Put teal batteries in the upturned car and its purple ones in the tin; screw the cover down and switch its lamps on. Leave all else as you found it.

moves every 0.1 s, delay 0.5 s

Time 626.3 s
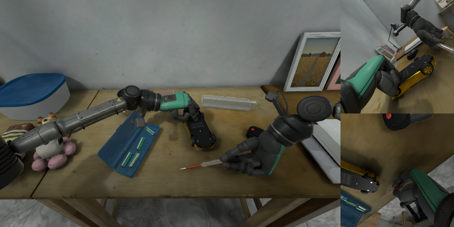C542 R534591304408538495538592489001t514539624i525557626m506553625r490543556l478541551e619527243 L519591343559581504420559495000t521456580i517450625m506456574r490460566l478461560e412558285 E505525

hold
hold
R500500501
Li499497500
R500500500
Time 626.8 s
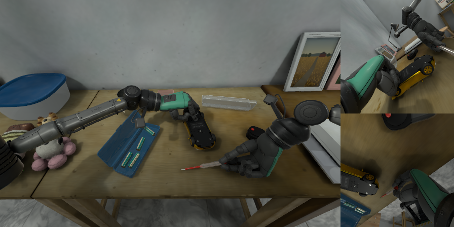C542 R534594305408538495538592489001t514540624i525557626m506553625r490543556l478541551e619528244 L519591343559581504420559495000t521456580i517450625m506456574r490460566l478461560e412558285 E505525

Rt500504499i499495499
Rt500501500i500499500
Rt500499500i500501500m500501500
Rt500499500m500502500
Rt500498500i499501500m500503500
Rt500497500i499502499m500504500
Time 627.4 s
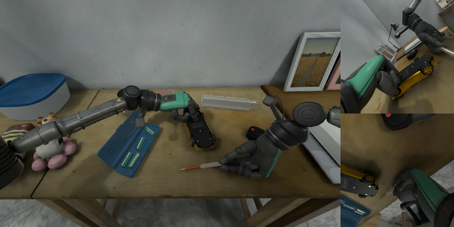C542 R534595305408538495538592489001t514540624i525558626m506553625r490543556l478541551e619528244 L519591343559581504420559495000t521456580i517450625m506456574r490460566l478461560e412558285 E505525

Rt500493500i499505499m500510500r500499502l500500502
Rt501492500i499507499m500513501r500498503
Ri499506499m500515501r501497504l501498505
Rt501496500i499503499m500515502r501498504l500499503
Ri499500499m501514502r500498504l500500503
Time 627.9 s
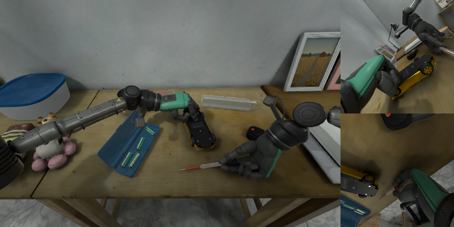C542 R534595305408538495538592489004t514538624i525560626m506554625r490543556l478541551e619528244 L519591343559581504420559495000t521456580i517449625m506456574r490460566l478461560e412558285 E505525

Rm501514502r500500502l500500503 Li500498500
Ri499498500m501514503r500500502l500500502
Ri499497500m501515503r500500502
Ri499496500m501515503l501500501 Li500499500
Ri499495499m501515502r500501502l501499501
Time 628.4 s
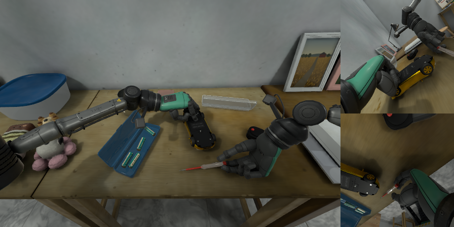C542 R534594305408538495539592490021t515529624i524570625m506560623r490540561l478540556e619528245 L519591343559580504420559495000t521456580i517449625m506456574r490460566l478461560e413558285 E505525

Ri499495499m501515502
Rm501515502
Ri500499500
Ri501501501
hold
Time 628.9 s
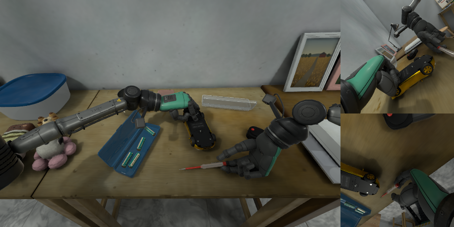C542 R534594305408539495539591489023t515528624i524570625m506563624r490539565l478540558e619528245 L519591343559580504420559495000t521456580i517449625m506456574r490460566l478461560e413558285 E505525

Rm501513501
hold
Ri500499500 Li499499500
Rm501512501
hold
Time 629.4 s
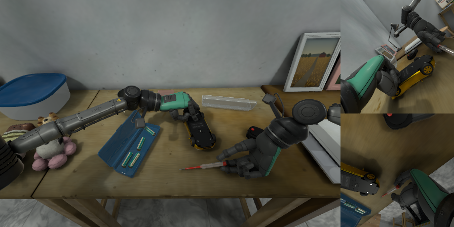C542 R534593305408539495539591489023t515528624i523566625m506566626r490540566l479539559e619528245 L519591343559580504420559495000t521456580i517449625m506456574r490460566l478461560e413558285 E505525

hold
hold
R505505500
R508504500
R509502500m501511501
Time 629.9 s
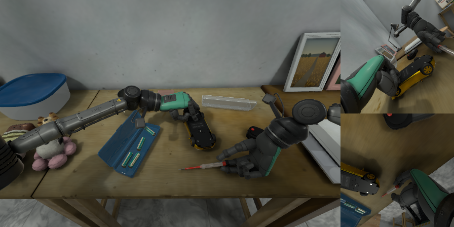C542 R534593305408539495539591489023t515528624i524566625m506566626r490540566l479539559e619528245 L519591343559580504420559495000t521456580i517449625m506456574r490460566l478461560e413558285 E505525

R509502500
R510502501
R512502501m501506500
R512501501m500505500
R512500501m500503500
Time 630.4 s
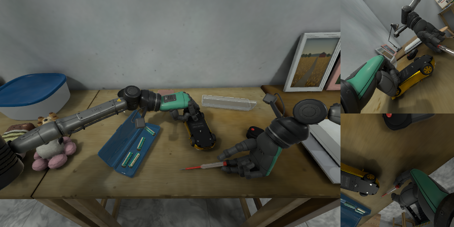C542 R535593305408539495539591489023t515528624i524566625m506567626r490540566l479539559e619528244 L519591343559580504420559495000t521456580i517449625m506456574r490460566l478461560e413558285 E505525

R511493501m500502500
R511484501m500499500
R510475501m500495500
R508474501m500494499
R504482500m500495499
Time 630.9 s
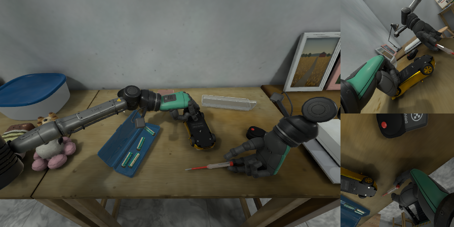C542 R539593305408539495539591489025t515528624i524566625m507571626r490540566l479539559e620528242 L519591343559580504420559495000t521456580i517450625m506456574r490460566l478461560e413558285 E505525

R501493500
hold
hold
hold
hold
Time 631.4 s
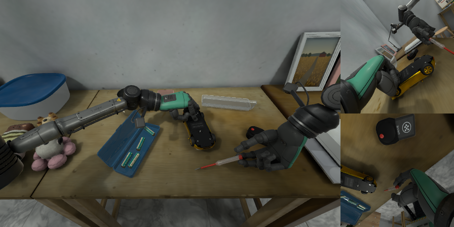C542 R544584306408538495538592489024t515528624i524566625m507569626r490540566l479539559e621527237 L519591343559581504420559495000t521456580i517450625m506456574r490460566l478461560e412558285 E505525

R497508501496502496500
R494517501492505492500e492494518
R492522502490506490500e490493522 Li499498500
R493520502489506490500e488494524
R495516502486508491500
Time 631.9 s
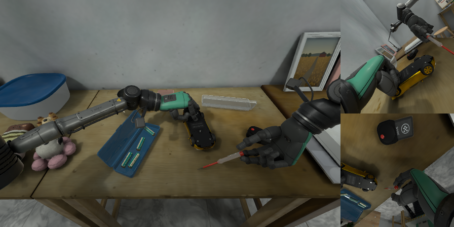C542 R544582305408538495538592489023t515528624i524566625m507566625r490540566l479539559e622527237 L519591343559581504420559495000t521456580i517450625m506456574r490460566l478461560e412558285 E505525

R497510503484510492500 Li499497500
R498507503483511492500
R498506503483511493500
R498504504483512494500
R499502504483513495500
